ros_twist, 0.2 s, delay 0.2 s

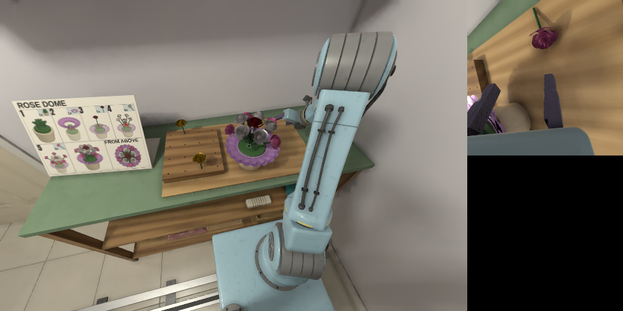R 538 -196 890, 62 29 -73, -6 -91 -42, 64. Camera 15 168 1370, 62 -13 -77, -21 -98 0

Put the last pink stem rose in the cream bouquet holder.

twist: {linear: {x: 0.085, y: -0.017, z: -0.081}, angular: {x: -0.56, y: -0.71, z: 0.26}}
gripper: {position: 0.064}
